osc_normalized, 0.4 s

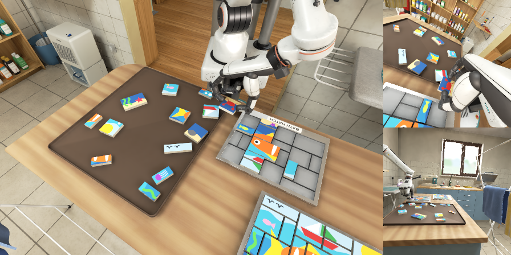R 461 32 46, 16 -9 -98, -41 -91 2, 28, tips 23 32 157, 24 99 156, 9 64 89, -14 61 80, -31 60 72. Base. Camera 951 10 526, -61 -13 -78, -20 98 0

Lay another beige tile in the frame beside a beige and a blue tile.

[0.135, 0.390, -0.048, 0.001, -0.002, 0.127, 0.81, 0.000, 0.000, 0.000, 0.000, 0.000, 0.000, 0.000, 0.000, 0.000, 0.000, 0.000, 0.000, 0.000, 0.000, 0.000, 0.000, 0.000, 0.000]
